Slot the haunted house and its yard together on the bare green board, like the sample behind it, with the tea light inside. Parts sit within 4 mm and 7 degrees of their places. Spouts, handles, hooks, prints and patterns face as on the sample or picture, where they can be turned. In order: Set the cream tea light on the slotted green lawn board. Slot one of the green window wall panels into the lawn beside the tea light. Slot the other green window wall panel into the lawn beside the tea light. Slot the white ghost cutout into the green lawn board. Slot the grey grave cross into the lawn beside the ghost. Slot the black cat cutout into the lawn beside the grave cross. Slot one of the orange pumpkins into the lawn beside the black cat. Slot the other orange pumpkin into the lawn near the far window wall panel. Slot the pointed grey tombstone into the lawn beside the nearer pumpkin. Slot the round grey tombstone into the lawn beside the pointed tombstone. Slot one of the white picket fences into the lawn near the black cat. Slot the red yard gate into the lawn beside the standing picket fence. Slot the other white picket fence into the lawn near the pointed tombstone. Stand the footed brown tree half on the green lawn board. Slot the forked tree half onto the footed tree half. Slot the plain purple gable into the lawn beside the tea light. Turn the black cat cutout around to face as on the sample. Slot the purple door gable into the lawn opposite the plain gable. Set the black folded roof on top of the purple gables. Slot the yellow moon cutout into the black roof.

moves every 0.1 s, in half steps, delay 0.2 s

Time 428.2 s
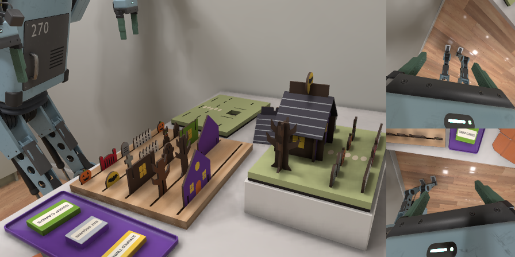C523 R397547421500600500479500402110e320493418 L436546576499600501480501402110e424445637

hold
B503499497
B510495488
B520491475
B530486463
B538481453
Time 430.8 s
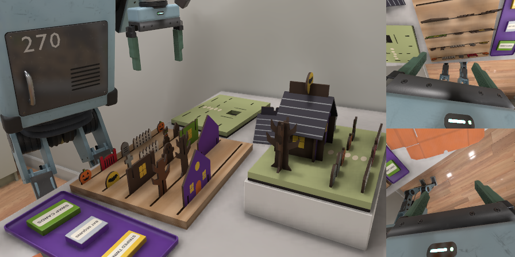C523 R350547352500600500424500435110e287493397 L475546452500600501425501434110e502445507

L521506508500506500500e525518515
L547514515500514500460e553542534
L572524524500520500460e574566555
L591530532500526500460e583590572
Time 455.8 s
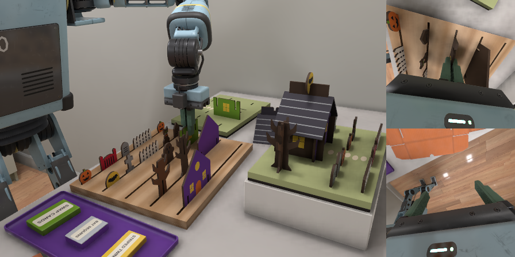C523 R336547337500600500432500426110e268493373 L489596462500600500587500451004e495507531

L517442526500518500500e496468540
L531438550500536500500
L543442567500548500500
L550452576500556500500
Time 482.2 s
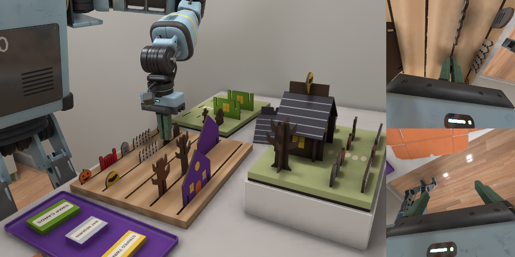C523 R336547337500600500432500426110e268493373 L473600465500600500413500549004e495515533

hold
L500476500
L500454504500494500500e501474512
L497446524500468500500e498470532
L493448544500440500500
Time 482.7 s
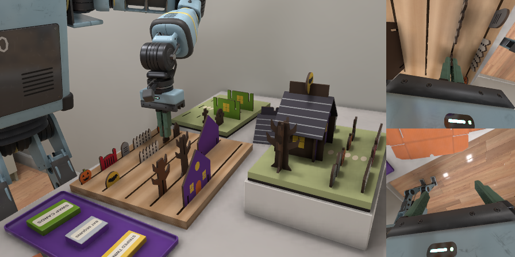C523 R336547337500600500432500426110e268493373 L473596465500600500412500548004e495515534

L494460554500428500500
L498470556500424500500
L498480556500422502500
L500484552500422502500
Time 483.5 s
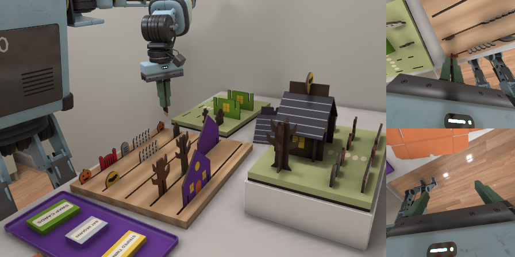C523 R336547337500600500432500426110e268493373 L472583487500600500414500449004e488509558

L519496544500424500500
L523496543500424500500
L528498541500422500500
L532500540500422500500
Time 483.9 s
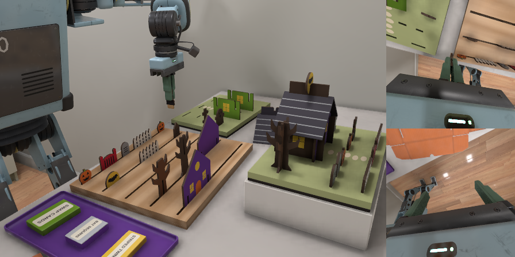C523 R336547337500600500432500426110e268493373 L476582497500600500457500409004e482508570

L534502536500424500500
L536506534500424500500
L540508535500424500500
L543512533500426500500
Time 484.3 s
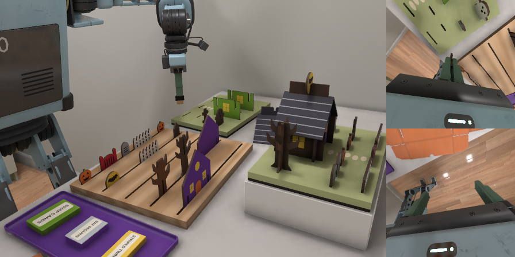C523 R336547337500600500432500426110e268493373 L483582505500600500516501401004e476508578

L541518529500430500500
L540522525500436498500
L532528520500450498500
L521534514500466500500
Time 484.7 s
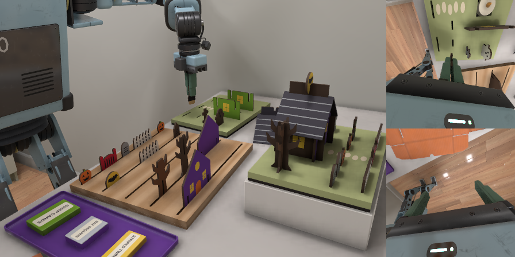C523 R336547337500600500432500426110e268493373 L492585512499600500565501424004e472507582

L509534507500482500500
L502530502
L500522500
L500514500
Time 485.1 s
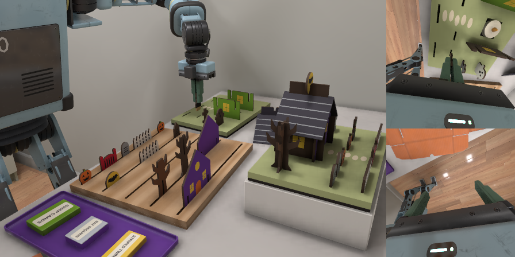C523 R336547337500600500432500426110e268493373 L496592514499600500581501441004e473508582

L500508500
hold
hold
hold
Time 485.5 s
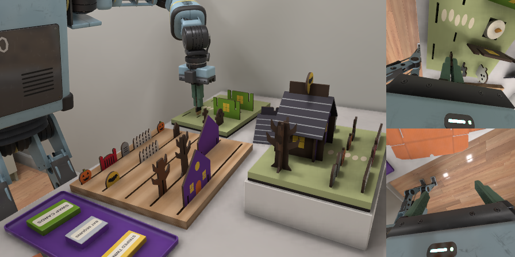C523 R336547337500600500432500426110e268493373 L496595514499600500580501441004e473508581

hold
L500508500
L500516500498502500500
L500520500
L500520500
L500518500
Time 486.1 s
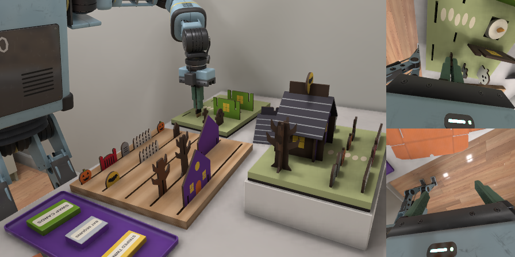C523 R336547337500600500432500426110e268493373 L496597514499600499580500440004e474509580

L500516500
L500512500
hold
hold
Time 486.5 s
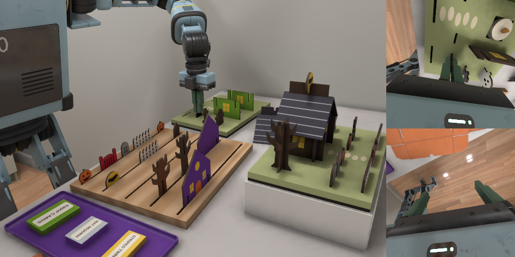C523 R336547337500600500432500426110e268493373 L496600514500600499580500440004e475509579

hold
L500506500500500500514
L500502500
hold
L500496500
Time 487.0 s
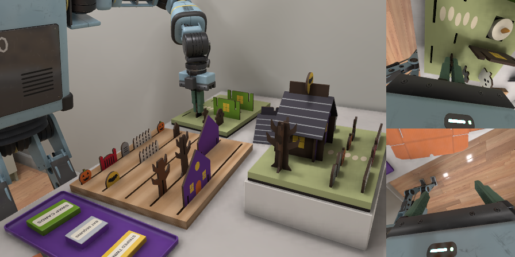C523 R336547337500600500432500426110e268493373 L496600514499600500580500440013e475509579

hold
hold
hold
L500478500
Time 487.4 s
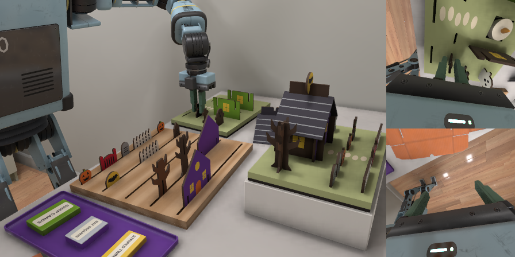C523 R336547337500600500432500426110e268493373 L496600514500600499580500440018e474509580

L496456498500502500500
L490436485500512500500
L479428470500526500504
L464442448500546500500
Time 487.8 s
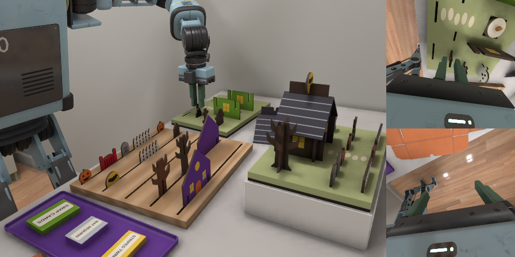C523 R336547337500600500432500426110e268493373 L495594514500600499579500438018e473508581

L452464428502564500500
L445478419502572500500
L445482417500574502500
L443486419500574502500e549506425
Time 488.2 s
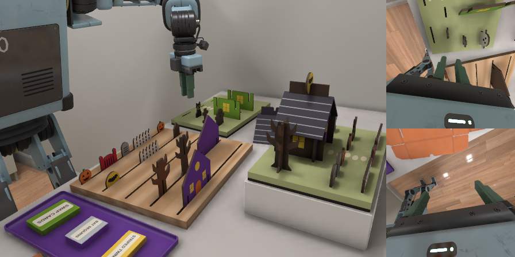C523 R336547337500600500432500426110e268493373 L487582501500600500549500413022e477508577

L443490419500572500500e548504417
L445494419500572500500e544504408
L445496419500572500500
L444496421500572500500
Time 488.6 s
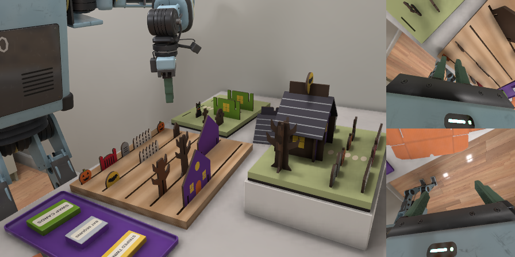C523 R336547337500600500432500426110e268493373 L474579483500600500495500400022e487510561

L443496419500572502500
L443500419500572502500
L445502419500572500500
L444504421498572500500e500500391
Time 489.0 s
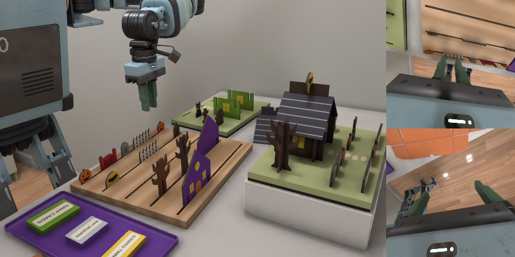C523 R336547337500600500432500426110e268493373 L462579466499600501442500418022e494512538

L444504421498572500500
L445506419500572500500
L442510421500574500500
L444512421500574502500
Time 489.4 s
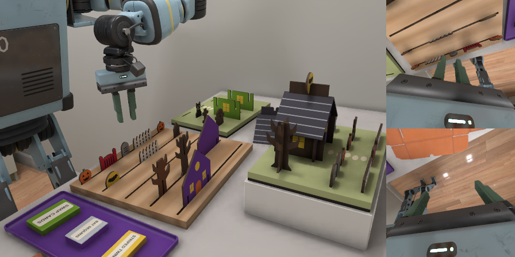C523 R336547337500600500432500426110e268493373 L449579448500600500408500461022e495513513

L444514421500572502500
L444522421498572500500e458504407
L448530426498568500500
L462538445500550500500
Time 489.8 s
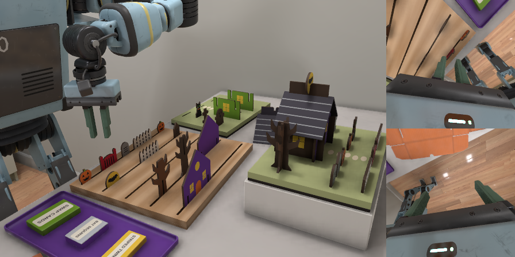C523 R336547337500600500432500426110e268493373 L437583431500600501401499516022e488515491

L477544467500530500500
L491540487498514500500
L498530496
L500516500
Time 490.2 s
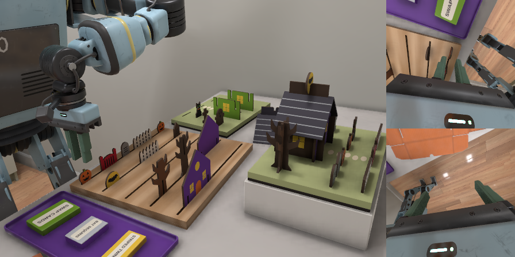C523 R336547337500600500432500426110e268493373 L429591420500600501412499548022e480519477

L500506502500500500500
hold
hold
L502516500500502500500
L502532500
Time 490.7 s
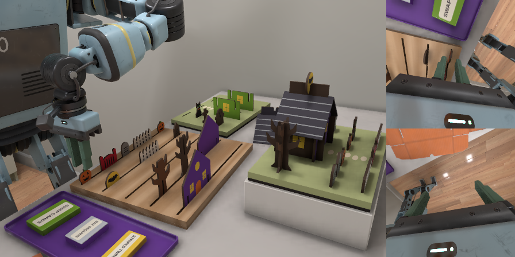C523 R336547337500600500432500426110e268493373 L429594420500600501413500549022e479521476

L500536500
L500530500
L500518500
hold
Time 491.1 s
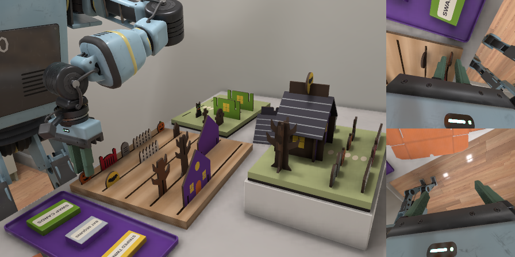C523 R336547337500600500432500426110e268493373 L430600420500600501413500549022e478524477

hold
L500500500500500500478
hold
hold
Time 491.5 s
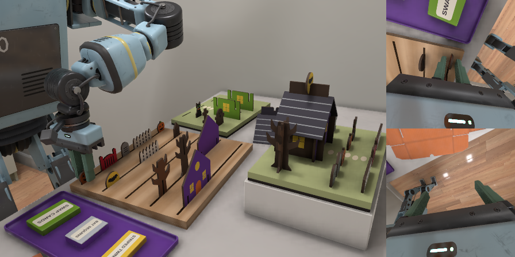C523 R336547337500600500432500426110e268493373 L430602420500600501413500549022e478526477

hold
hold
hold
L500478500
L502452502500498500500e510468501
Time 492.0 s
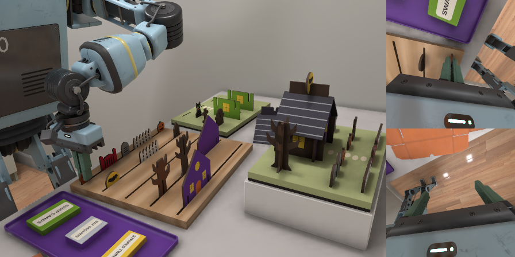C523 R336547337500600500432500426110e268493373 L430602420500600501413500549004e478526477

L508432515500488500500e521456512
L521422530500474500500
L538432553500456500500
L552448572502442500500
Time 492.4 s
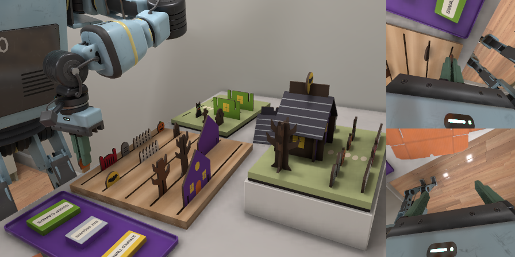C523 R336547337500600500432500426110e268493373 L431591423500600500410500543004e480520478

L557462583502432500500
L559470585500430500500e539480603
L561478587500428500500e532482610
L561482587502428500500e524488611
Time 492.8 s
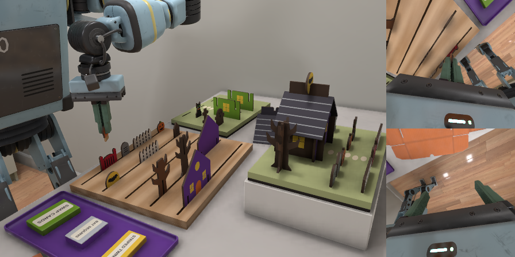C523 R336547337500600500432500426110e268493374 L442580438500600500400500499004e490514494

L563486587502428502500e515490616
L563486585500428500500
L563490587500426500500
L560494589502426500500
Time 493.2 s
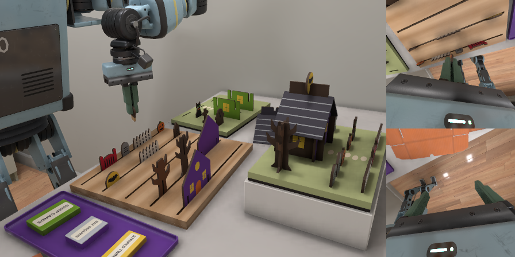C523 R336547337500600500432500426110e268493373 L456576458499600500415499447004e496511520

L560496589502428500500
L563498587500428500500
L563500587500428500500
L562502589502426500500
